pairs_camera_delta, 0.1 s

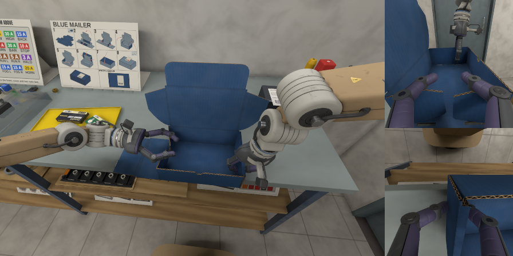R 148 129 515, -10 56 82, -99 -16 -1, 3, tips 0 -7 143, 0 13 143. L -61 55 517, 99 14 -1, -11 73 -67, 38, tips 0 29 146, 0 -26 146. Base. Head 6 47. Camera 1345, 0 -68 -73

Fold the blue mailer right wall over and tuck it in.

R: position x=+0 y=-1 z=+0 rotation rx=+0.4 ry=-2.2 rz=+2.0 grip=-3 thumb thumb_x=+0 thumb_y=+19 thumb_z=-9 index index_x=+0 index_y=-20 index_z=-9 | L: position x=-2 y=+6 z=+5 rotation rx=-0.7 ry=-0.1 rz=-0.2 grip=+4 thumb thumb_x=+0 thumb_y=+2 thumb_z=+0 index index_x=+0 index_y=-2 index_z=+0 | base forward=+0 left=+0 turn_left=+0.0 | head pan=+0.1 tilt=-0.1
